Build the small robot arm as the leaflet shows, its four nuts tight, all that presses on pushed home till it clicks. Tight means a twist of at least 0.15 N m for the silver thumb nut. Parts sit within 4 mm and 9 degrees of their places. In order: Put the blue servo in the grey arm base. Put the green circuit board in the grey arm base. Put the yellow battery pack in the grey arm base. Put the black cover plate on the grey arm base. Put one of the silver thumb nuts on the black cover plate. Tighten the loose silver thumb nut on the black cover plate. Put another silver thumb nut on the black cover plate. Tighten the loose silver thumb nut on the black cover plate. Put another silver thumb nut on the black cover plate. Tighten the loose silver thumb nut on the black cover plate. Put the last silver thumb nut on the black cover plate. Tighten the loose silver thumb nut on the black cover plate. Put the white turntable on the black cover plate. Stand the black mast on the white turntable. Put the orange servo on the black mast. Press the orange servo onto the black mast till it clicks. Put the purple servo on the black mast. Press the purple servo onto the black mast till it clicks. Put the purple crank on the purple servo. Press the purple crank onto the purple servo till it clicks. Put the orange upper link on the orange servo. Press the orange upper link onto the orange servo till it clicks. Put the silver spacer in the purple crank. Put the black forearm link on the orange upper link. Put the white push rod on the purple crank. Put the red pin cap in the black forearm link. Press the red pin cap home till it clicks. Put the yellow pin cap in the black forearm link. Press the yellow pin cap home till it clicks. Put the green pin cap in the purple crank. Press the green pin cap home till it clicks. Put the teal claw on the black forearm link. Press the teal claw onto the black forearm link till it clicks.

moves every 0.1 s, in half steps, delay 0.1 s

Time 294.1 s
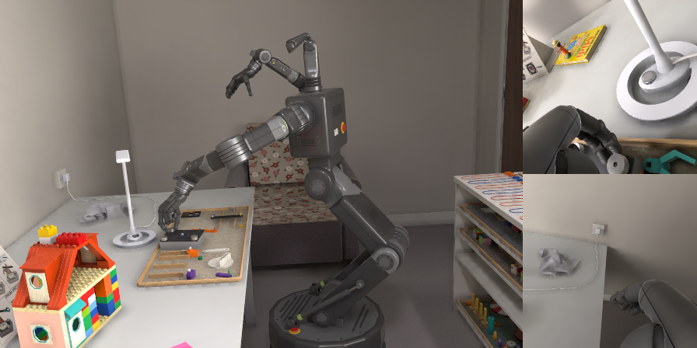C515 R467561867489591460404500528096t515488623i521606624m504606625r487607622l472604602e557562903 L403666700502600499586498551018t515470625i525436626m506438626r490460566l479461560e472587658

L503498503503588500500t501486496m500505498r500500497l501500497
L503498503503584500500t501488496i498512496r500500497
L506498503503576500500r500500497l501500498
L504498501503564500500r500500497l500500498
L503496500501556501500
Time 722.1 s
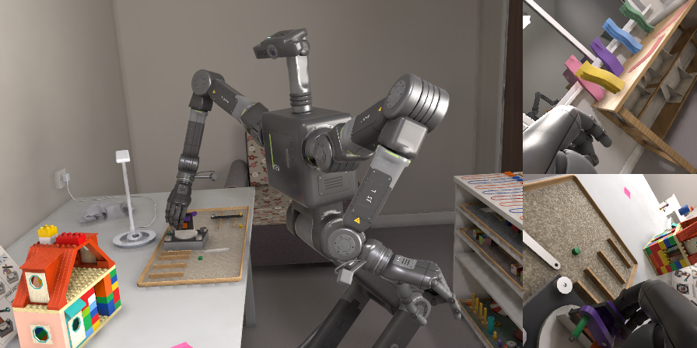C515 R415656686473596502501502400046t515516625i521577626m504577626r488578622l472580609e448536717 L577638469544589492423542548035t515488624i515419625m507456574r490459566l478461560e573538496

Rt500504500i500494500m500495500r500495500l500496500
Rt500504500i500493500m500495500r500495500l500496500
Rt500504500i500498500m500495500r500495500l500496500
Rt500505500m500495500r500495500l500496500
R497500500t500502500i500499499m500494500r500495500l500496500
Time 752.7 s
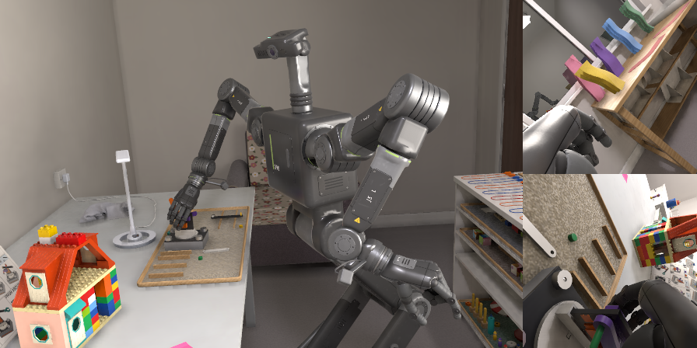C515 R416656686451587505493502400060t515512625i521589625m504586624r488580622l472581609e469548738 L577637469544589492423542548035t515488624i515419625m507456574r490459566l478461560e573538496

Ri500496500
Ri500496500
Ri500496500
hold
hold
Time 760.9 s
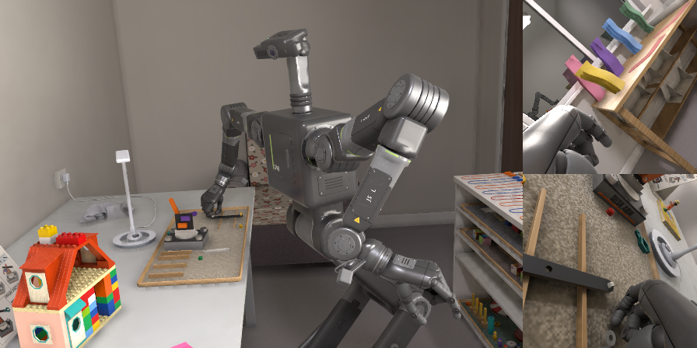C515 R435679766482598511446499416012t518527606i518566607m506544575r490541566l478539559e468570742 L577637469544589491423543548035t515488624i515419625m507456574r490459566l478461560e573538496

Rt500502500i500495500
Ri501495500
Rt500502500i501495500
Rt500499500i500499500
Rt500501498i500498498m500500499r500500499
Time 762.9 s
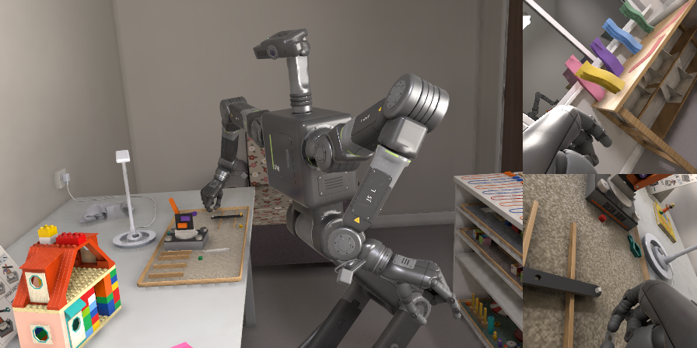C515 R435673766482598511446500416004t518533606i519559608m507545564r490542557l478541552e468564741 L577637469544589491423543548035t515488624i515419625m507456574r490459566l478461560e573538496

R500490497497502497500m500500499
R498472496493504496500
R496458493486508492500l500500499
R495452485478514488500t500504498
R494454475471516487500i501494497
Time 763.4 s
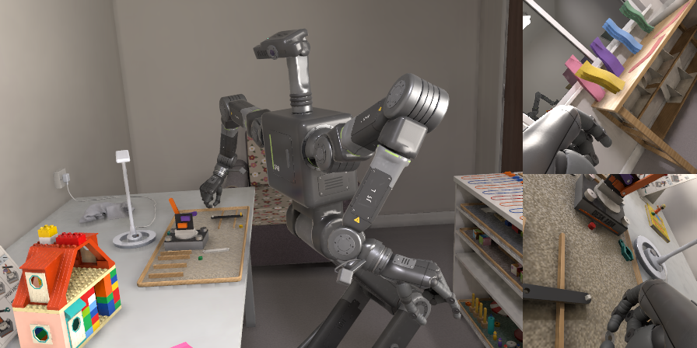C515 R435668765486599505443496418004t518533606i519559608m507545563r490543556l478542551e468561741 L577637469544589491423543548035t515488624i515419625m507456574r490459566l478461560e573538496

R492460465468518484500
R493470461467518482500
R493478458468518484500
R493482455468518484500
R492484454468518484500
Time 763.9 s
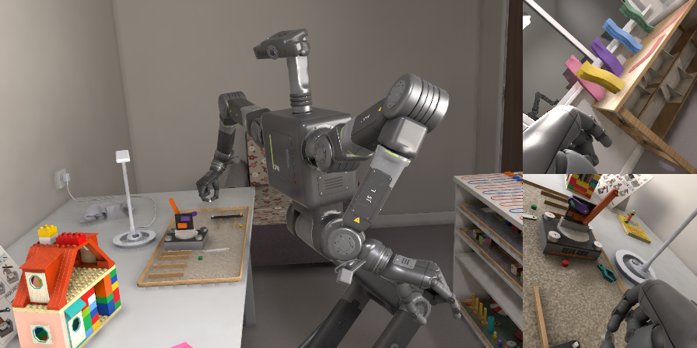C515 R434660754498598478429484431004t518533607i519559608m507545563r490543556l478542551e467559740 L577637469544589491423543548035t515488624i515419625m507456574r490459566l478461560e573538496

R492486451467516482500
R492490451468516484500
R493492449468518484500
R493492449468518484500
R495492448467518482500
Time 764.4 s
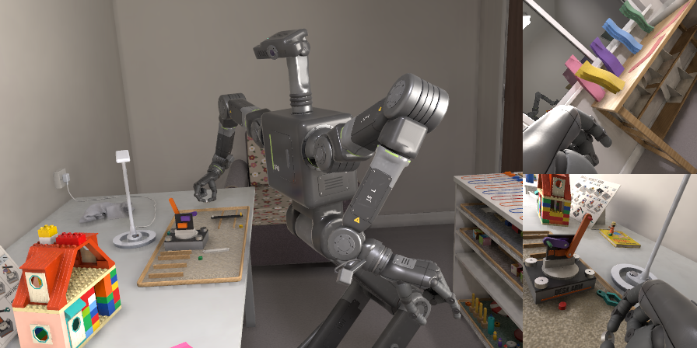C515 R432657741506587451417478449004t518533607i519559608m507545563r490543556l478542551e467560740 L577637469544589491423543548035t515488624i515419625m507456574r490459566l478461560e573538496

R493492449468516481500
R495492448470516482500
R495494448468518484500
R496494446468518484500
R494494445470518482500
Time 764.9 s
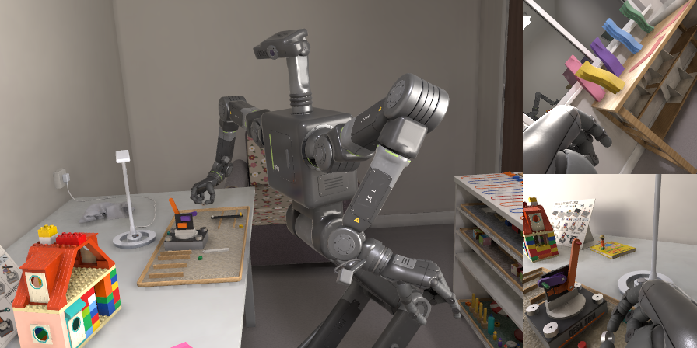C515 R431654727509568428407479469004t518533607i519559608m507545563r490543556l478542551e467562740 L577637469544589491423543548035t515488624i515419625m507456574r490459566l478461560e573538496

R496492444470518482500
R497492442468518484500
R499492441468518484500
R497492439468516484500
R497494439468516484500
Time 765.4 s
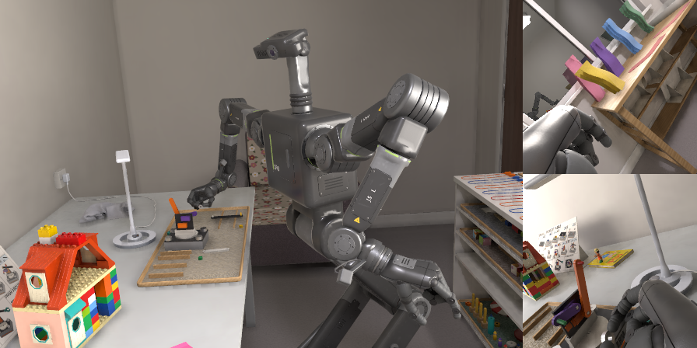C515 R430652712505545411401488489004t518533607i519559608m507545563r490543556l478542551e467564741 L577637469544589491423543548035t515488624i515419625m507456574r490459566l478461560e573538496

R496494438470516485500
R497496442477514486500
R497498451486510492500
R498500468
R498500484
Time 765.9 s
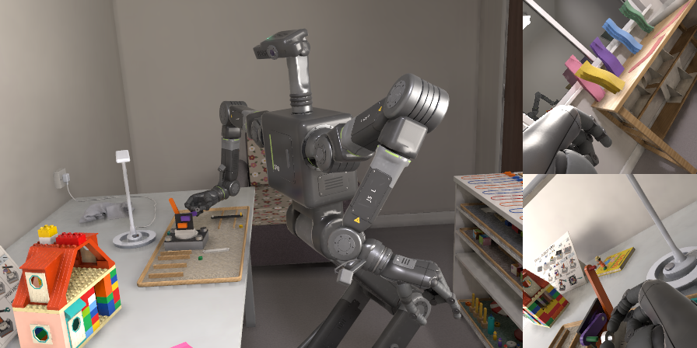C515 R429650697497525403400497502004t518533607i519559608m507545563r490543556l478542551e467567741 L577637469544589491423542548035t515488624i515419625m507456574r490459566l478461560e573538496

hold
hold
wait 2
R498500496497500500500
R497500492496502499500
R496500490494504500500
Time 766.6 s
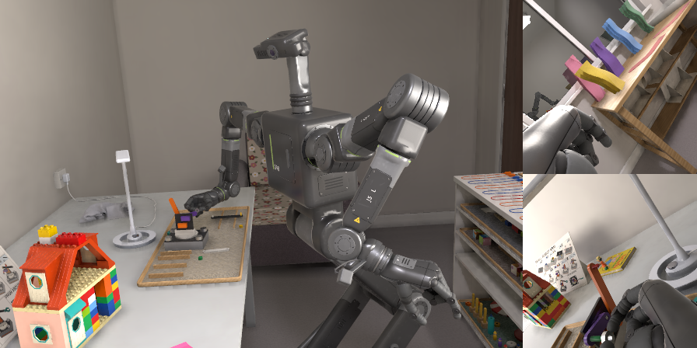C515 R429650696497524403400497502004t518533607i519559608m507545563r490543556l478542551e467568741 L577637469544589491423542548035t515488624i515419625m507456574r490459566l478461560e573538496

R496500490494504500500
hold
hold
R499500499
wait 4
R500500497499502499500
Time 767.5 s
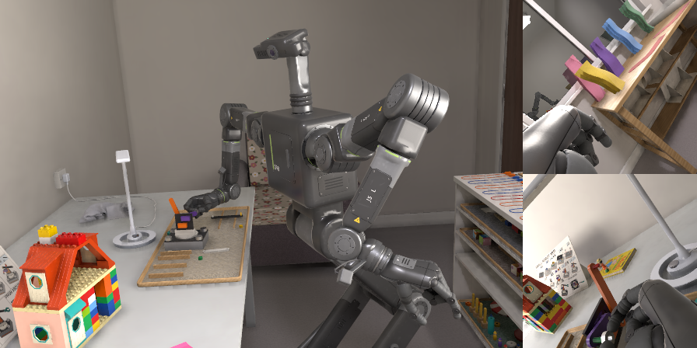C515 R429650695495521402400497504004t518533607i519559608m507545563r490543556l478542551e467569741 L577637469544589491423542548035t515488624i515419625m507456574r490459566l478461560e573538496

R498500496497502500500
R500500494
R498500496
R498498496
R497498494
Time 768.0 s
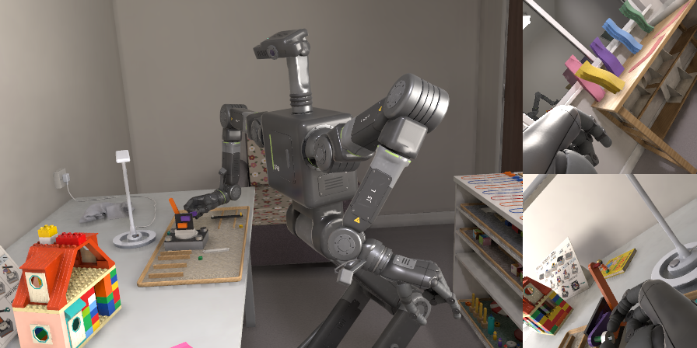C515 R429651694495520402400497505004t518533607i519559608m507545563r490543556l478542551e467570741 L577637469544589492423542548035t515488624i515419625m507456574r490459566l478461560e573538496

R497498494
R497500494
hold
hold
hold
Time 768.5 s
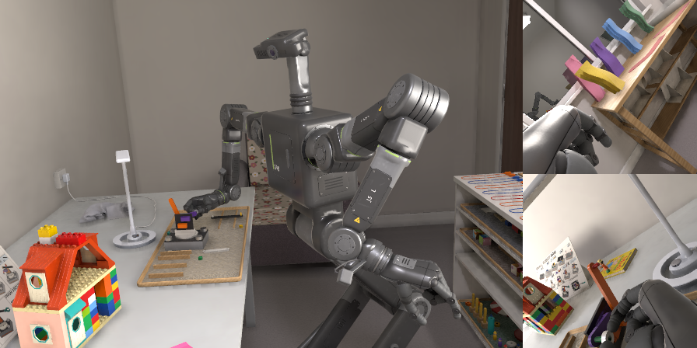C515 R429651693495520402400497505004t518533607i519559608m507545563r490543556l478542551e467570741 L577637469544589491423542548035t515488624i515419625m507456574r490459566l478461560e573538496

R499498499504502498500
R500496500513502498500
R500496500518502498500
R500496500521502498500
R499496499517502500500
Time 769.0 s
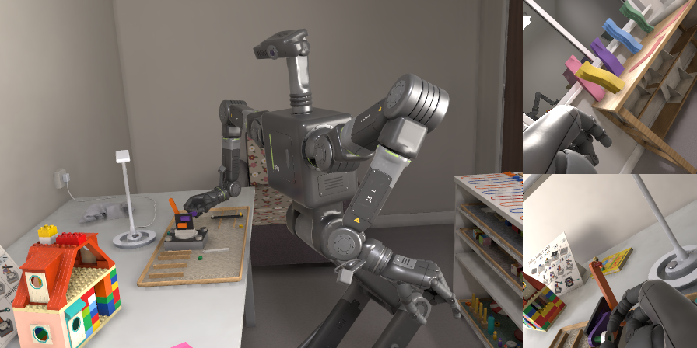C515 R429650693493529404400498506004t518533607i519559608m507545563r490543556l478542551e467566741 L577637469544589491423543548035t515488624i515419625m507456574r490459566l478461560e573538496

hold
hold
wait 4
R500500500
hold
hold
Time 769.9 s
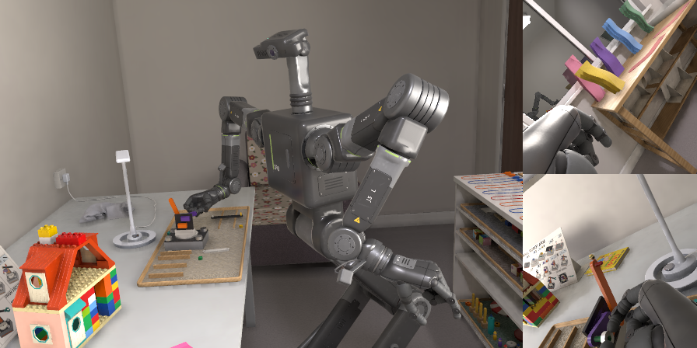C515 R429650693493534406400497507004t518533607i519559608m507545563r490543556l478542551e467563741 L577637469544589492423542548035t515488624i515419625m507456574r490459566l478461560e573538496

R497500500
hold
hold
R499498499
hold
hold
R499498499
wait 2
R500498500
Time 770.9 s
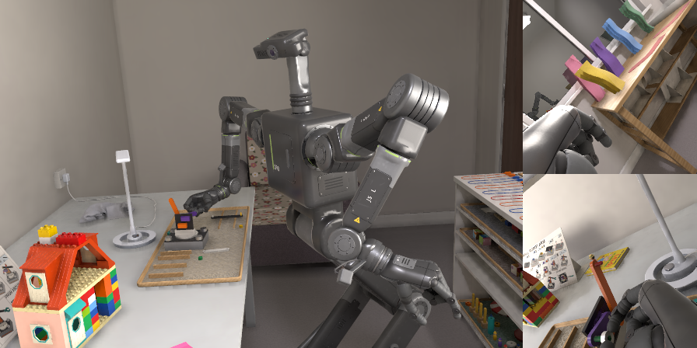C515 R429650693493534406400497507004t518533607i519559608m507545563r490543556l478542551e467563741 L577637469544589491423543548035t515488624i515419625m507456574r490459566l478461560e573538496

hold
R500500500
R499502499
hold
hold
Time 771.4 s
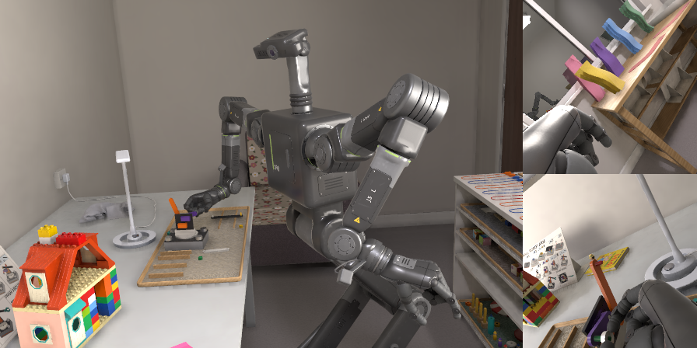C515 R429651693493534406400497507004t518533607i519559608m507545563r490543556l478542551e467563741 L577637469544589492423542548035t515488624i515419625m507456574r490459566l478461560e573538496

R496500499
R496498499
hold
R497496500
hold
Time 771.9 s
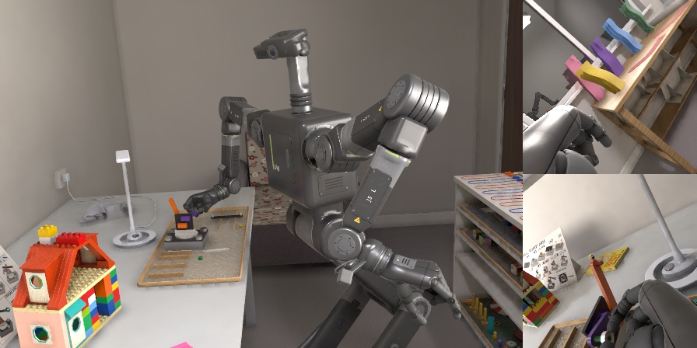C515 R429650693493534406400497507004t518533607i519559608m507545563r490543556l478542551e467563741 L577637469544589491423543548035t515488624i515419625m507456574r490459566l478461560e573538496

R500498500
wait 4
R499500499
hold
hold
R500500503494500500500
R500502506492498500500
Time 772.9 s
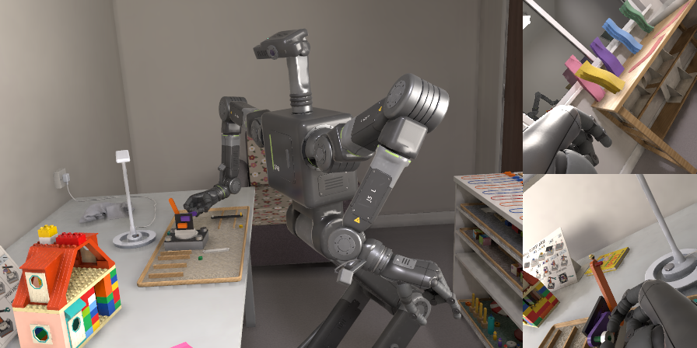C515 R429650693493534406400497507004t518533607i519559608m507545563r490543556l478542551e467563741 L577637469544589492423542548035t515488624i515419625m507456574r490459566l478461560e573538496

R499504507489498500500
R497504506489498500500
R499502504
R499500501497500500500
hold
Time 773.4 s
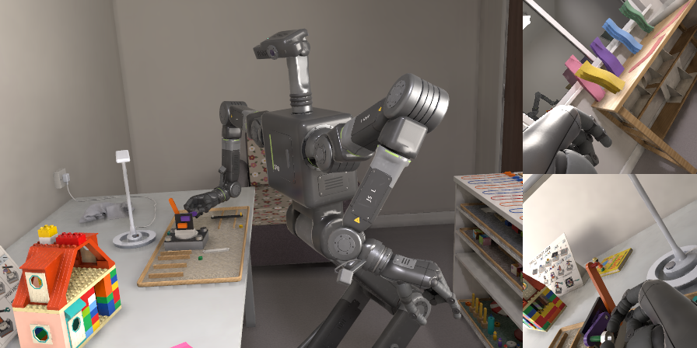C515 R429651695494526404400497506004t518533607i519559608m507545563r490543556l478542551e467567741 L577637469544589491423543548035t515488624i515419625m507456574r490459566l478461560e573538496

hold
R498498496503500500500
R498496493
R497496494503498500500
hold
hold
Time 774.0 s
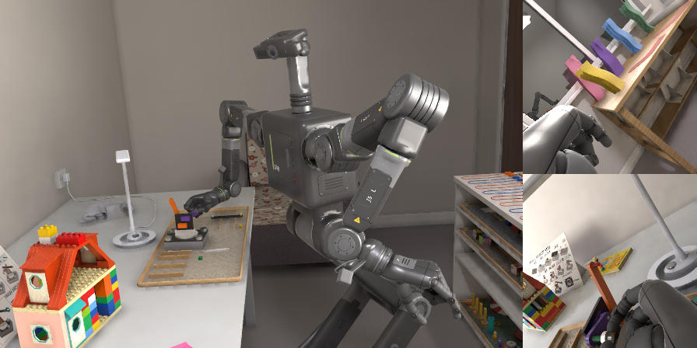C515 R429651694494527404400497506004t518533607i519559608m507545563r490543556l478542551e467566741 L577637469544589491423543548035t515488624i515419625m507456574r490459566l478461560e573538496

hold
hold
R500498500500502500500
R499498499
R498500496
hold
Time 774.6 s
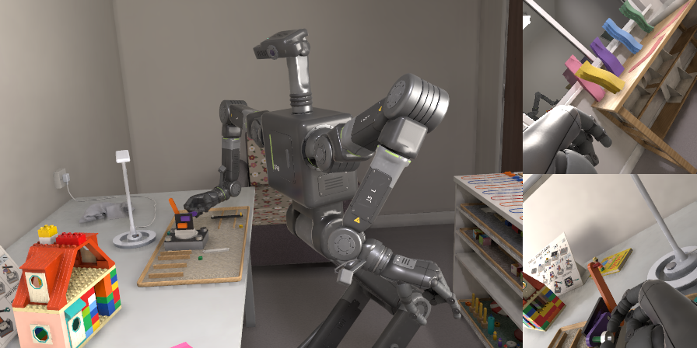C515 R429650694494528404400497506004t518533607i519559608m507545563r490543556l478542551e467566741 L577637469544589492423542548035t515488624i515419625m507456574r490459566l478461560e573538496

R498500493
hold
R498498493
hold
hold
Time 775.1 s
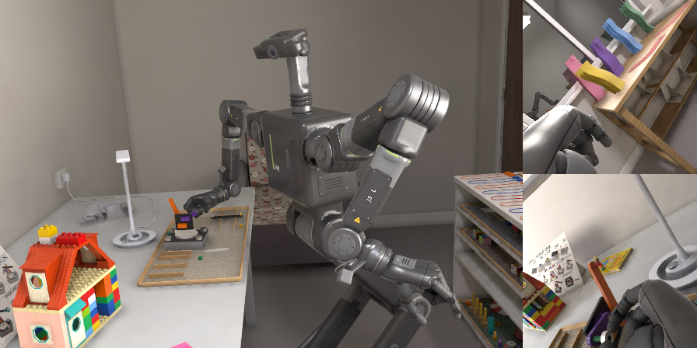C515 R429650693494527404400497506004t518533607i519559608m507545563r490543556l478542551e467566741 L577637469544589491423542548035t515488624i515419625m507456574r490459566l478461560e573538496

hold
R499500499506500500500
R499498499511500500500
R499496499517502500500
R499496501518502498500
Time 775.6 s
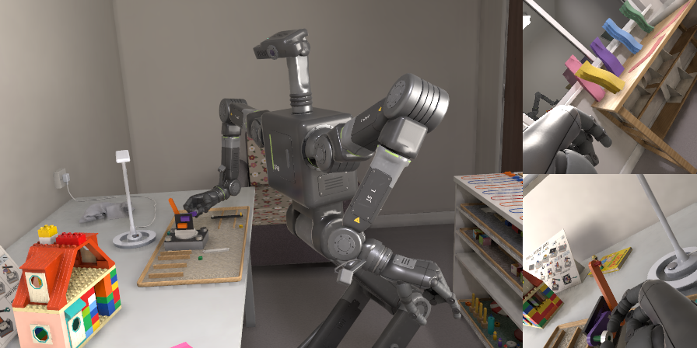C515 R429651693494532406400497506004t518533607i519559608m507545563r490543556l478542551e467565741 L577637469544589491423543548035t515488624i515419625m507456574r490459566l478461560e573538496

R499496501516500498500
R497498500508500500500
R499498499
hold
hold
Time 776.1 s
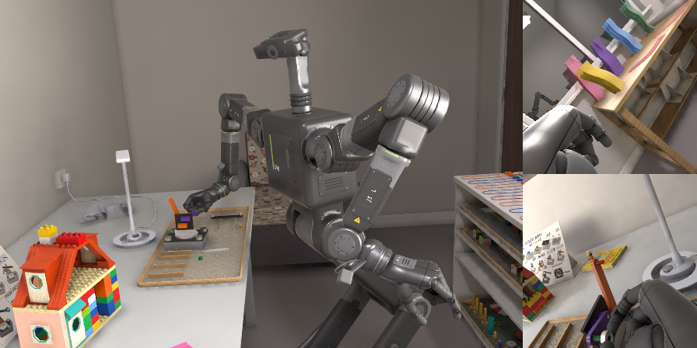C515 R429650693493540409400497506004t518533607i519559608m507545563r490543556l478542551e467560740 L577637469544589492423542548035t515488624i515419625m507456574r490459566l478461560e573538496

hold
hold
R497500500
hold
Rt501504498i500494496
R499498499
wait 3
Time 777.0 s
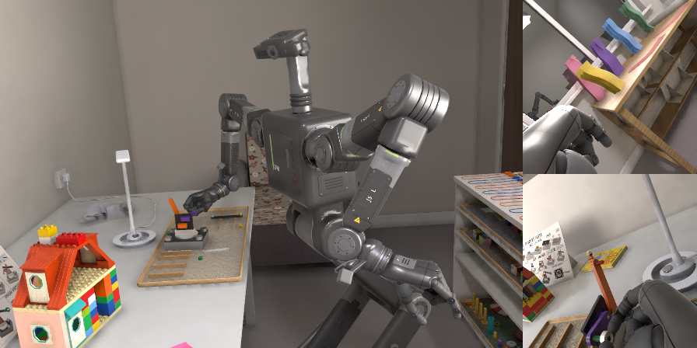C515 R429650693493540409400497506004t519532607i518558607m507545563r490543556l478542551e467560740 L577637469544589491423543548035t515488624i515419625m507456574r490459566l478461560e573538496

R500498500
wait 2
R500500500
hold
R499502499
hold
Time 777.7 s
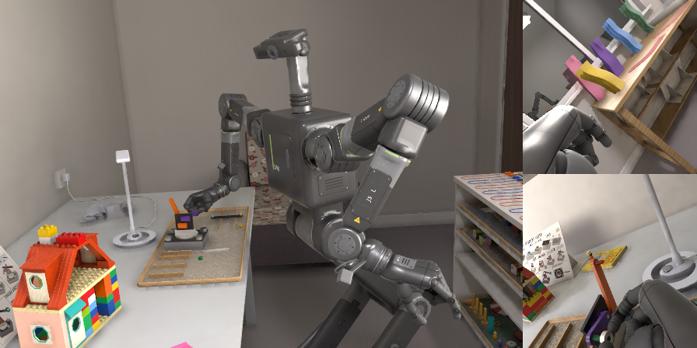C515 R429650693493540409400497506004t519532607i518558607m507545563r490543556l478542551e467560740 L577637469544589492423542548035t515488624i515419625m507456574r490459566l478461560e573538496

R496500499
R496498499
hold
R497496500
hold
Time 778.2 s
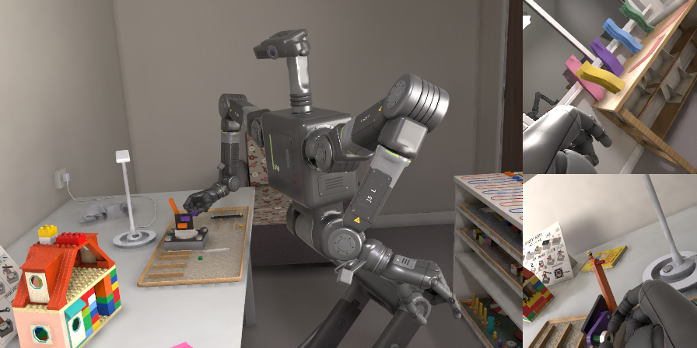C515 R429651693493540409400497506004t519532607i518558607m507545563r490543556l478542551e467560740 L577637469544589491423543548035t515488624i515419625m507456574r490459566l478461560e573538496

R500496500
hold
R501498499
R501500499
hold
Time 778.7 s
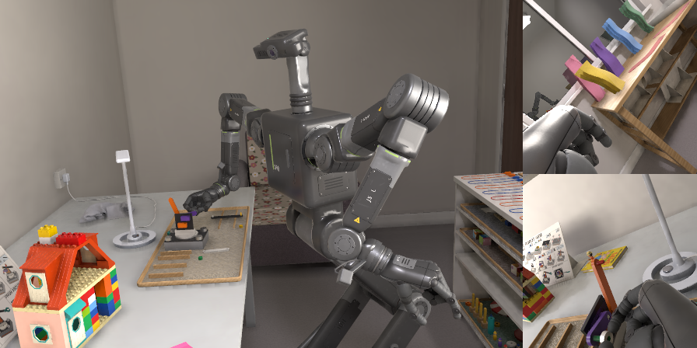C515 R429650693493540409400497506004t519532607i518558607m507545563r490543556l478542551e467559740 L577637469544589492423542548035t515488624i515419625m507456574r490459566l478461560e573538496

R500502500
hold
R499500499
hold
R496498499
hold
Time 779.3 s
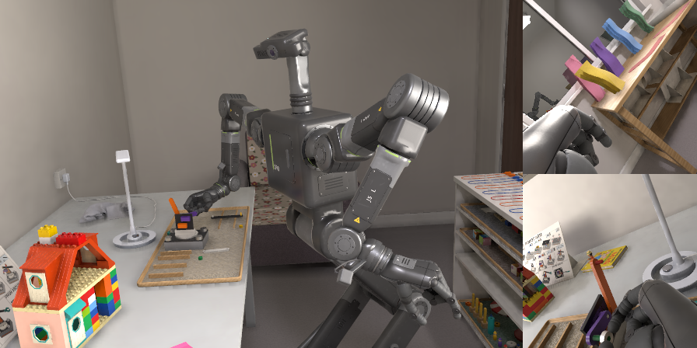C515 R429651693493540409400497506004t519532607i518558607m507545563r490543556l478542551e467560740 L577637469544589491423542548035t515488624i515419625m507456574r490459566l478461560e573538496

hold
hold
R499500501497496500500
R497500506496490499500t499505497i501495498
R497502509494488500500
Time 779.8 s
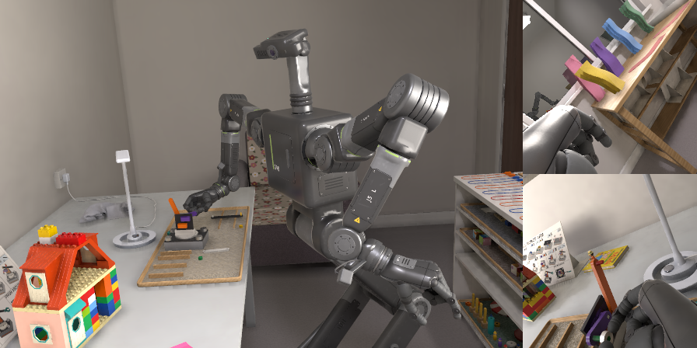C515 R429650693495539408400497504004t519532607i518558607m507545563r490543556l478542551e467560740 L577637469544589492423542548035t515488624i515419625m507456574r490459566l478461560e573538496

R499502507494490500500
hold
R499500501
R499500499500498500500
hold
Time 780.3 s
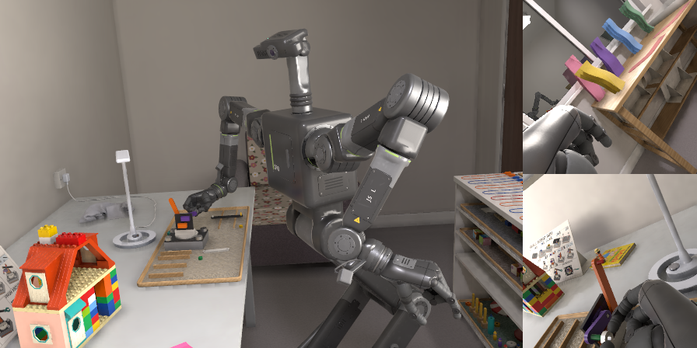C515 R429651695500536407400497499004t518533607i518559608m507545563r490543556l478542551e467562740 L577637469544589492423542548035t515488624i515419625m507456574r490459566l478461560e573538496

hold
R497498500
R497498500501502499500
R499498499504506498500
R498498496
R498498493503504500500
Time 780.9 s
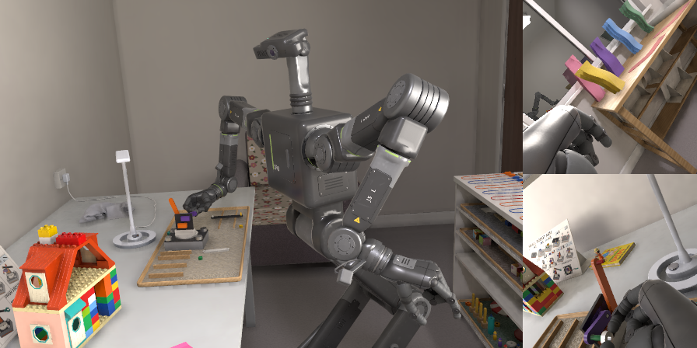C515 R429651695500537407400497499004t518533607i518559608m507545563r490543556l478542551e467562740 L577637469544589491423543548035t515488624i515419625m507456574r490459566l478461560e573538496

hold
R498500496
R497500494
hold
R498498496
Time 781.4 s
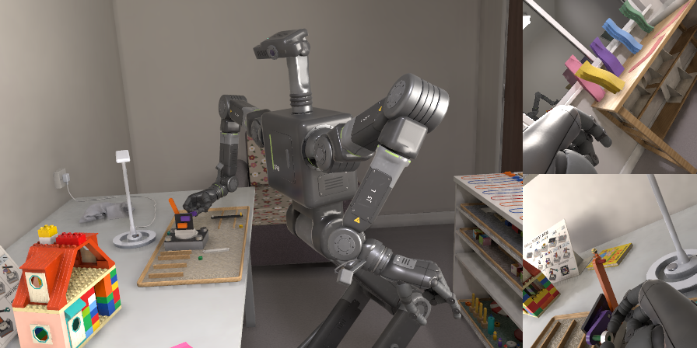C515 R429651694498539408400497501004t518533607i518559608m507545563r490543556l478542551e467561740 L577637469544589492423542548035t515488624i515419625m507456574r490459566l478461560e573538496

R498500496
hold
hold
hold
R499498499
R498498496
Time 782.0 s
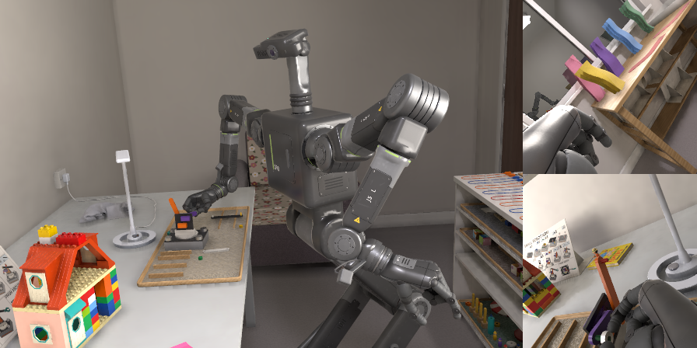C515 R429651693498539408400497501004t518533607i518559608m507545563r490543556l478542551e467561740 L577637469544589492423542548035t515488624i515419625m507456574r490459566l478461560e573538496

R498498493
R497498492
R497500492
R497500492
R498500493497500500500
